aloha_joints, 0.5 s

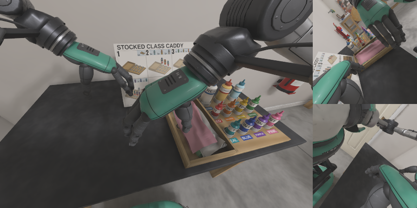R joints 101 55 -60 136 117 -74 -10, 296 -45 202, 0 -1 -100, -8 100 -1, 96, tips 15 -12 123, 21 106 124, 3 106 125, -12 107 121, -28 103 103. L joints 106 53 -72 111 115 -75 -25, 444 80 204, 2 0 -100, -8 100 -1, 96, tips 15 12 123, 22 -106 124, 4 -106 125, -12 -106 122, -28 -104 102. Torso joints 174. Base. Head -9 31. Camera 182 -13 401, 71 -13 -69, -15 -99 3
[1.855, 0.929, -1.252, 1.939, 2.010, -1.304, -0.437, 1.00, 0.015, 0.012, 0.123, 0.022, -0.106, 0.124, 0.004, -0.106, 0.125, -0.012, -0.106, 0.122, -0.028, -0.104, 0.102, 1.766, 0.968, -1.051, 2.370, 2.049, -1.292, -0.181, 1.00, 0.015, -0.012, 0.123, 0.021, 0.106, 0.124, 0.003, 0.106, 0.125, -0.012, 0.107, 0.121, -0.028, 0.103, 0.103, 0.174, 0.000, 0.000, 0.000, -0.152, 0.549]

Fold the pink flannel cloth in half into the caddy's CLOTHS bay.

[1.854, 0.932, -1.250, 1.938, 2.012, -1.310, -0.441, 1.00, 0.015, 0.012, 0.123, 0.022, -0.107, 0.124, 0.004, -0.106, 0.125, -0.012, -0.106, 0.122, -0.028, -0.104, 0.102, 1.766, 0.968, -1.050, 2.371, 2.049, -1.290, -0.180, 1.00, 0.015, -0.012, 0.123, 0.021, 0.106, 0.124, 0.004, 0.107, 0.125, -0.012, 0.107, 0.121, -0.028, 0.105, 0.102, 0.174, 0.000, 0.000, 0.000, -0.152, 0.550]
